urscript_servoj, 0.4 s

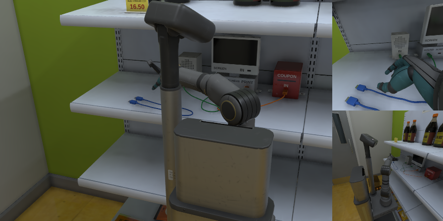R joints -57 -5 1 98 -41 38 112, 372 396 76, 20 74 -64, 97 -26 0, 17, tips 13 19 105, 12 60 105, 5 36 62. Torso joints 299. Base. Camera -855 -177 593, 83 37 -42, 39 -92 -4
servoj([-1.0014, -0.0827, 0.0124, 1.7179, -0.7082, 0.6584, 1.9610])
rq_move(203)
set_thumb([0.013, 0.019, 0.105])
set_index([0.012, 0.060, 0.105])
set_middle([0.005, 0.036, 0.062])
set_torso([0.299])
set_base([0.000, 0.000, 0.0000])

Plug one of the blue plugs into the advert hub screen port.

servoj([-1.0262, -0.0511, 0.0217, 1.7142, -0.6114, 0.5627, 1.8417])
set_index([0.013, 0.060, 0.106])
set_middle([0.005, 0.037, 0.062])
